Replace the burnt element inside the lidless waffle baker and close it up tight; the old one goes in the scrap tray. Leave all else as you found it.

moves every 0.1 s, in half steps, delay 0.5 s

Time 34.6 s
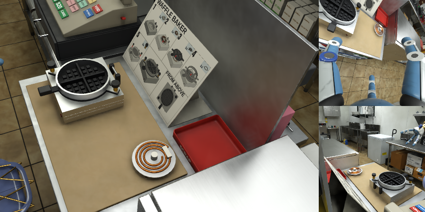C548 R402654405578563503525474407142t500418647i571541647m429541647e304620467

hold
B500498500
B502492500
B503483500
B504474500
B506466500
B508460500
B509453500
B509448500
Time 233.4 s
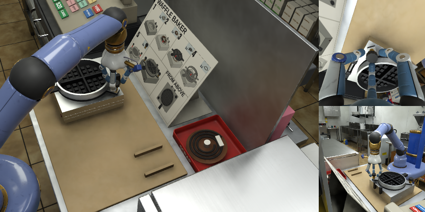C548 R480703455500600500413500451038t500473646i523514647m477513646e441634383

R500500500500502500500
Rt500505500i496497500m503498500
R500500500500502500500t500505500i496498500m503498500
R500498500500504500500t500500501i496498500m503498500
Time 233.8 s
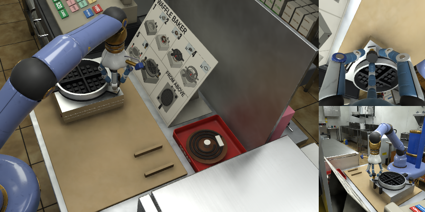C548 R480703455500600500416500446038t500473646i523514647m477513646e441635383

R500498500500508500500t500499500i499500500m503498501
R499500498500518500500t500509496i490495495m508495496
R500500500500552500500t500523488i474485483m523486485
R500500500500590500500t500533480i463479470m534480471
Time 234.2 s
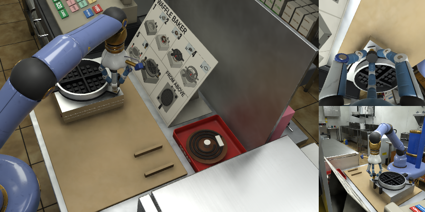C548 R480703454500600500415500448029t500478647i519511647m480511646e441634383

R500498500500606500500t500529483i467481475m531482476
R499498498499610498500t500531480i464479470m534480472
R497496500499610498500
R499496498500608500500t500531480i463479469m534480471
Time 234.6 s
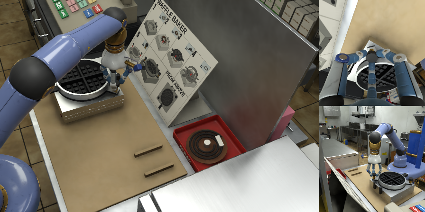C548 R480703454500600500409500459025t500479647i518510646m483510646e441634383

R499496498500610500500t500532480i463478469m535480471
R497496500500610500500i463478468m535479470
R498496501499608498500m536479470
R498496501499608498500
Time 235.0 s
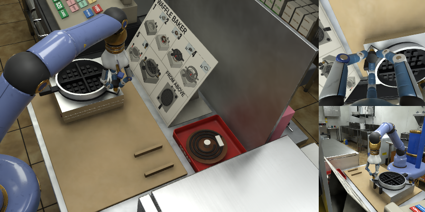C548 R480703455500600500406500535023t500481646i517510646m484510645e438633386

R500496500500610500500
R500496500502610499500
R498496501499608498500
R498496501499608498500
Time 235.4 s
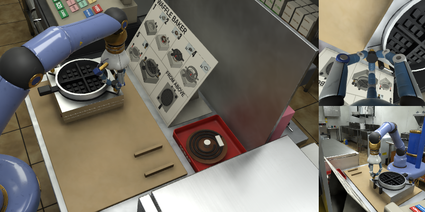C548 R480703454500600500462500593023t500481646i517510646m483509645e434631388

R500496500500608500500
R500494500500608500500m535480471
R500494500499610498500
R500494500499610498500
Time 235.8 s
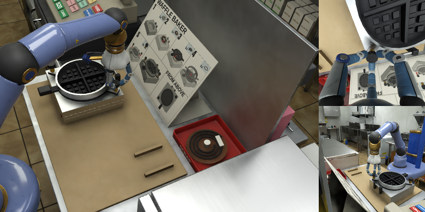C548 R480703454500600500542500591023t500481646i517510646m484509645e431631391

R500494500500610497500
R500494500499610498500
R500494500499610498500
R501494502499610498500
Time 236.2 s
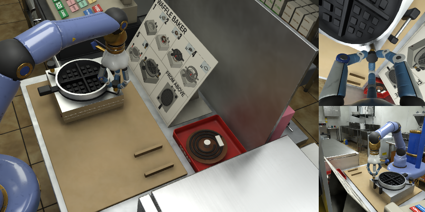C548 R480703454499600500595501531023t500481646i517510646m484509645e428630393

R503494500500610497500t500531480i461481469m532476471
R503494500502606499500
R503494500500592500500t500530482i460485470m529473472
R504494499499572498500t500529482i459487470m527472473
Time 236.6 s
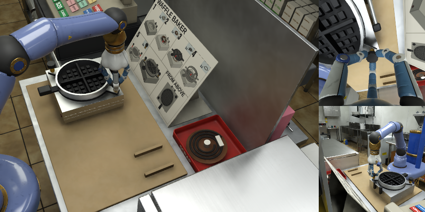C548 R480703454500600500587500451023t500481646i518508646m485512645e425630396

R504494499499540498500i459489471m525470473
R503494498
R503494498500504500500t501528483i459490472m524469474
hold
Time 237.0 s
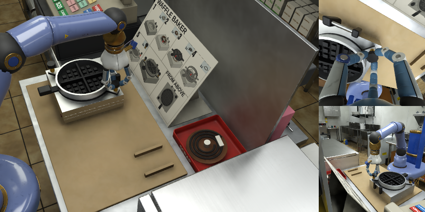C548 R479703455499600500527501404023t500482645i520504646m488515645e422630398

Rt501527483i458492472m523468474
Rt501521489i466490479m521475481
R502496499t500508497i488497496m508492496
R502500499t500499500i501500500m500501500
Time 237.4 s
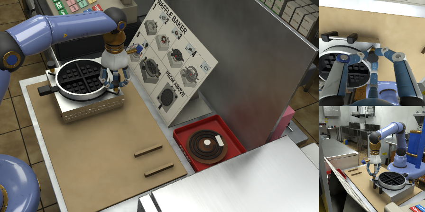C548 R480703455500600500503500400023t500482645i520504646m488515645e421631400

Rt500499500m499501500
R502498499t500498499i501501499m499500499
R500480497502496499500t500498499i501501499m499500499
R499460498504488495500t500495500i504504500m495501500
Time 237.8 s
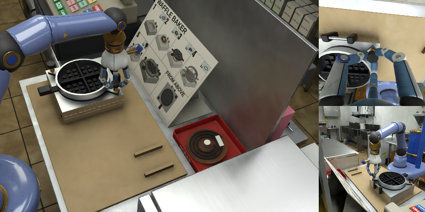C548 R480703455500600500502500400023t500482646i520504646m488515645e421631400

R499454498510466486500t500488501i508509501m486502501
R499460498518442477500t500484501i512512501m482504501
R499464498521432471500t500481501i514513501m480505501
R499462498517432466500t500481500i515512500m481507500
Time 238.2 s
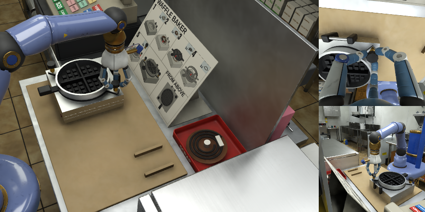C548 R480702455500600500502500400028t500479646i522505646m486517646e421631400

R498462501513434464500t500485500i513510500m485506500
R500462500511434460500
R501464502508436455500
R502466503505440452500
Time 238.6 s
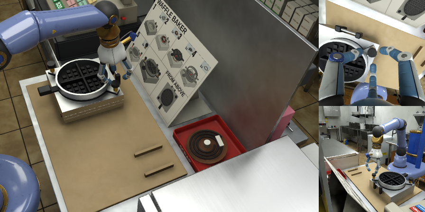C548 R480693455511599512533508406052t500465647i531514647m472519646e416624393

R502472503504440450500
R503480500502446452500
R500488500500468468500
hold
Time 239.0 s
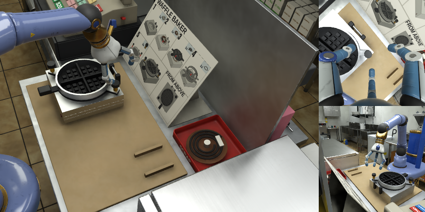C548 R481685455528591531576499435087t500448647i545525647m456525646e408616379

hold
hold
hold
hold
